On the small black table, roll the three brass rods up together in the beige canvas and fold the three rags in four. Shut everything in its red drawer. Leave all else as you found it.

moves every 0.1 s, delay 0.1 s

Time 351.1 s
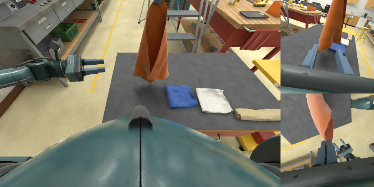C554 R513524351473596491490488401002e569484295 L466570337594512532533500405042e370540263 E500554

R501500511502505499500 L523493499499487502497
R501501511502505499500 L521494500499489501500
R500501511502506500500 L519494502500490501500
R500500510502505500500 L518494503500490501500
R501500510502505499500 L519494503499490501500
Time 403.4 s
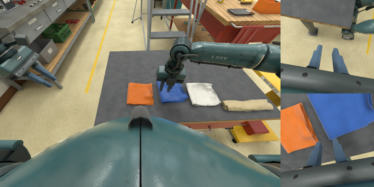C554 R531604330495600500600505492027e602541301 L413579320542591500500500400026e366533249 E500554

B462468461
B460466459
B460467460
B462468461
B465470464
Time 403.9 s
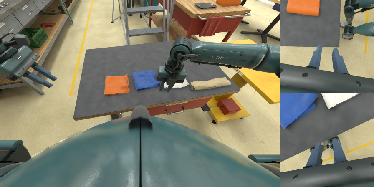C554 R530604330495600500600505492027e605541297 L413579320542591500500500400026e368533249 E500554

B469473467
B473477472
B479482478
B485487485
R499500501500500499500 B492493492
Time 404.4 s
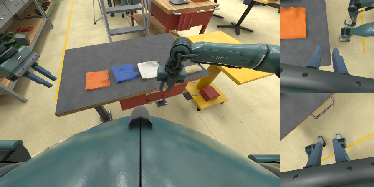C554 R530604330494600500600506492027e602541301 L413579320542591500500500400026e366533249 E500554

hold
hold
hold
hold
R501500500
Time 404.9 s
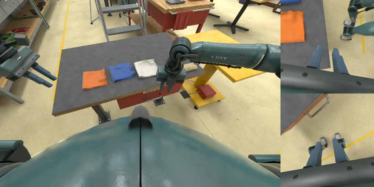C554 R531604330495600500600505492027e602541301 L413579320542591500500500400026e366533249 E500554

hold
hold
hold
R501504500503494500500
R502508500506488501500
R502509499507485501500
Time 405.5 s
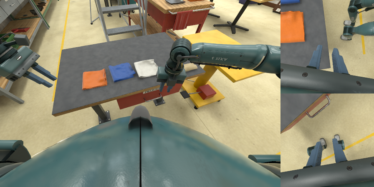C554 R531606330495600504600505501027e603542300 L413579320542591500500500400026e366533249 E500554

R502509499507485501500
R502509500507485501500
R502509500506486502500
R502509500506486502500
R503509500507486501503
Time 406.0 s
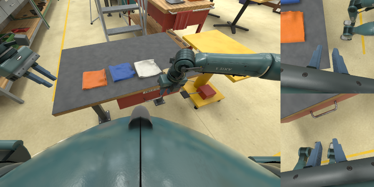C554 R532611330490598514596506529027e607544296 L413579320542591500500500400026e366533249 E500554

R502509500507485501500
R502509500507485501500
R502509500507486501500
R503509500507486502500
R502509500507485502500
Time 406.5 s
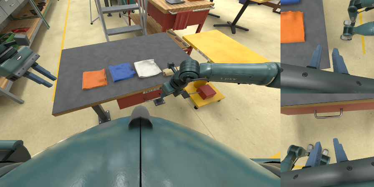C554 R533615330483596522585503552030e611546293 L413579320542591500500500400026e366533249 E500554

R502509500507485501500e508500492
R502509500507486501500
R503508500507486501500
R503509500507485501500
R502509500507485501500
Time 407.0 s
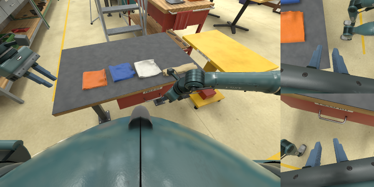C554 R534620330474592529567496574030e615547288 L413579320542591500500500400026e366533249 E500554

R502509500506486502500
R502509500506486502503
R502509500507486501500
R502509501508486501500
R501511503509488499500
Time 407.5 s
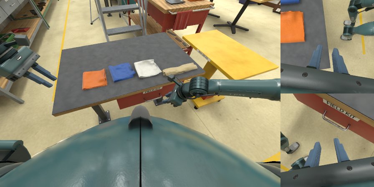C554 R536625330463587532543486589033e619549283 L413579320542591500500500400026e366533249 E500554

R498512505511490498500
R496512506513491497500
R497512506513491497500e497510500
R497512506513492497500e497510500
R497513506512492497500e497514498
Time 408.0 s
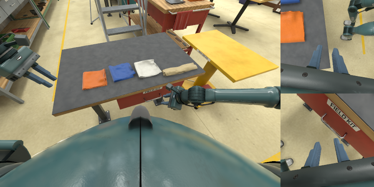C554 R534631333460581543527466590033e618553283 L413579320542591500500500400026e366533249 E500554

R497513506512491497500e498515496
R497512507513491497500e499519492
R496510507512492498500e500532480
R496510505511493498500e500543468
R499511505511493498500e496546462
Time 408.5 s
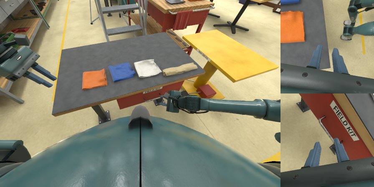C554 R532638336456572553511445583033e617564278 L413579320542591500500500400026e366533249 E500554

R499512506512492498500e492545460
R499512507513492497500e488539464
R498513507513492497500e486533470
R498512507513492497500e486525478
R498513506513491497500e487519484
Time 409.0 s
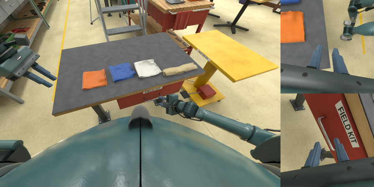C554 R531645340450560562494426567033e611588258 L413579320542591500500500400026e366533249 E500554

R498513506514491497500e488515489
R497512506514492497500e490511494
R497509505510494497500e493507498
Re496503500
R500500501501499500500
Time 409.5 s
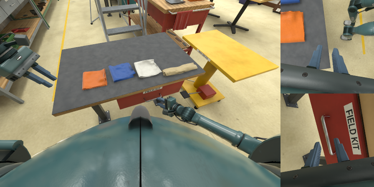C554 R530650342445551566483415550033e606593255 L413579320542591500500500400026e366533249 E500554

hold
hold
R497503503500499500500
R493505507499498501500
R491505509
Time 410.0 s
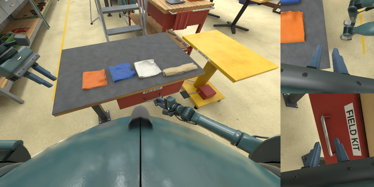C554 R528652344443550565482415550033e606593258 L413579320542591500500500400026e366533249 E500554

R492504509500498501497e493502511
R492505508500498501500
R493505508500498501500
R493505507
R494504506500500500497
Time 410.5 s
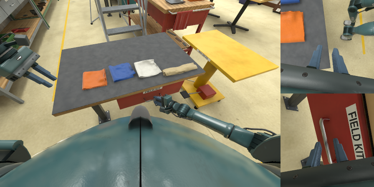C554 R524654348440549563482415550030e602593264 L413579320542591500500500400026e366533249 E500554

R494505506
R495504507
R495505506
R495505505
R496502503
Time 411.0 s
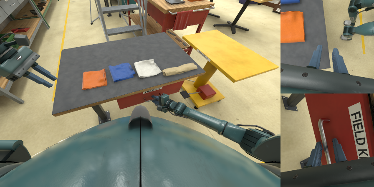C554 R522657351440549563482415550027e599594267 L413579320542591500500500400026e366533249 E500554

hold
hold
R500500500500500500473
hold
hold
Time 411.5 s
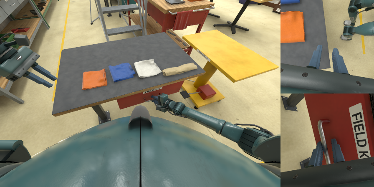C554 R521657352440550563482415550017e598594267 L413579320542591500500500400026e366533249 E500554

R500498501500500501500
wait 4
R500498500
R501498497
R502499495
R503500493
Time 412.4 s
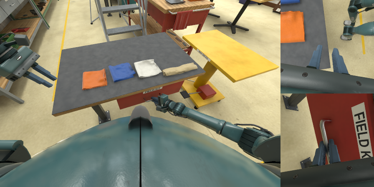C554 R521658351440550563481415550010e598594267 L413579320542591500500500400026e366533248 E500554

R505500488
R506500483
R507500481
R507500481
R508500477e507504475
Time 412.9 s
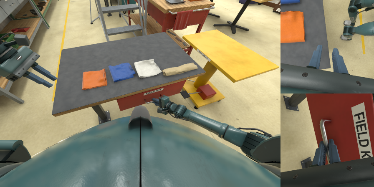C554 R522657347440550563481415549010e600595263 L413579320542591500500500400026e366533248 E500554

R510500473e508504470
R511500470
R511500470
R511501470
R511501471
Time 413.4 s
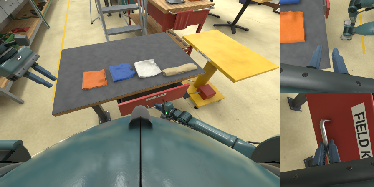C554 R526658336440549563481415549010e603597251 L413580320542591500500500400026e366533248 E500554

R511501470e508498470
R511501470
R511501470
R511501470
R511501470
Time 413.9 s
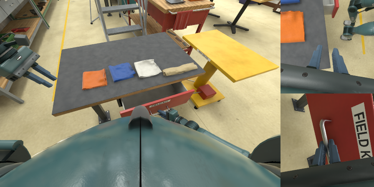C554 R531657323440549563482415549010e607595236 L413579320542591500500500400026e366533248 E500554

R511501470
R511501470
R511501470
R511501469
R511501471
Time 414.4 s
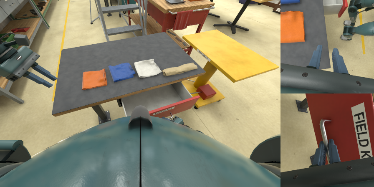C554 R535657311440549563482415549010e610592228 L413579320542591500500500400026e366533248 E500554

R508501480
hold
R503501493
hold
R503501492
R506501486
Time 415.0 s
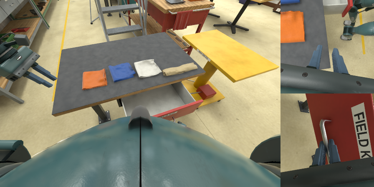C554 R537657305440549563482415549010e612589224 L413579320542591500500500400026e366533248 E500554

R508501478
R510501474
R510501474
R509501475
R509501476
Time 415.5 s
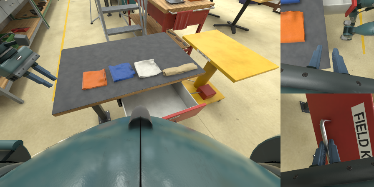C554 R539657298440549563482415549010e614586219 L413579320542591500500500400026e366533248 E500554

R507501482
hold
R503501493498501500500
hold
hold
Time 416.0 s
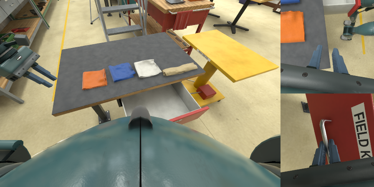C554 R541657294440549563482415549010e615584216 L413579320542591500500500400026e366533248 E500554

R505501488
R507501482
R508501478
R508501479
R506501485
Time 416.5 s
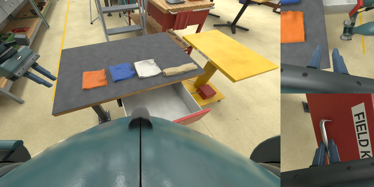C554 R542657290440549563482415549010e615582214 L413579320542591500500500400026e366533248 E500554

hold
R503501493
hold
R503501492
R505501488
R506501484
